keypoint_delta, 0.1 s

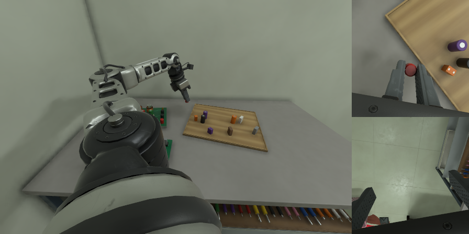R 358 33 -179, 0 100 0, -31 0 95, 110. L 56 311 651, 37 91 16, 39 1 -92, 17. Base. Head 72 33. Camera 406, 0 55 84, 100 0 0

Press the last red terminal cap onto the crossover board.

R500500500 L436500510495500512508501481
